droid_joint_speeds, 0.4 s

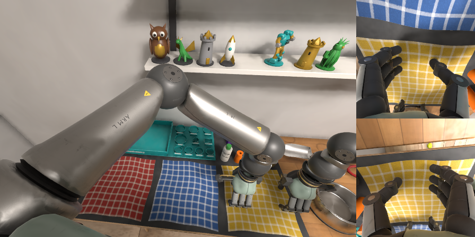R joints 103 52 -125 112 -64 -2 -45, 466 -296 32, 0 1 -100, -98 -21 0, 53, tips 0 -36 145, 23 35 146, 0 35 146, -23 35 146. L joints 97 -11 -116 89 -63 7 22, 424 -116 30, 1 0 -100, 98 20 1, 54, tips 0 37 145, 23 -35 147, 0 -35 147, -23 -35 147. Torso joints 789. Base. Camera 134 23 650, 69 22 -69, 31 -95 0

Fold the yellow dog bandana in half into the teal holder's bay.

[-0.03, -0.01, 0.00, -0.02, 0.02, -0.01, -0.01, 0.57, 0.000, 0.000, 0.000, 0.000, 0.000, 0.000, 0.000, 0.000, 0.000, 0.000, 0.000, 0.000, -0.02, -0.01, -0.01, -0.02, 0.01, -0.01, -0.01, 0.57, 0.000, 0.000, 0.000, 0.000, 0.000, 0.000, 0.000, 0.000, 0.000, 0.000, 0.000, 0.000, 0.000, 0.000, 0.000, 0.000]
